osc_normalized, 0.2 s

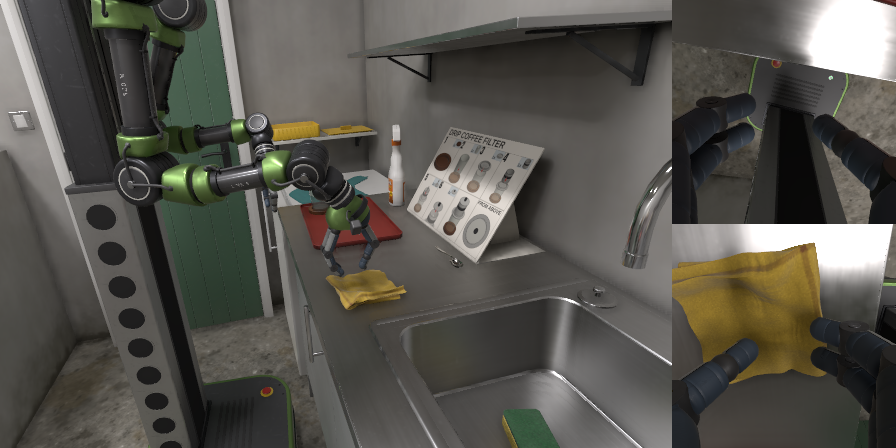R 425 -313 71, 0 0 -100, -99 -11 0, 36, tips 0 -27 145, 12 26 147, -12 26 147. L 263 130 83, 0 0 -100, 17 -99 0, 40, tips 0 29 146, 12 -28 147, -12 -28 147. Base. Camera 306 -1042 453, 12 92 -36, 99 -15 -6

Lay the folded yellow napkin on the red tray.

[-0.031, 0.009, -0.061, -0.001, -0.016, 0.041, 0.34, 0.000, -0.018, 0.000, 0.000, 0.018, 0.000, 0.000, 0.018, 0.000, 0.000, 0.000, 0.000, 0.000, 0.000, 0.000, 0.37, 0.000, 0.000, 0.000, 0.000, 0.000, 0.000, 0.000, 0.000, 0.000, 0.000, 0.000, 0.000]
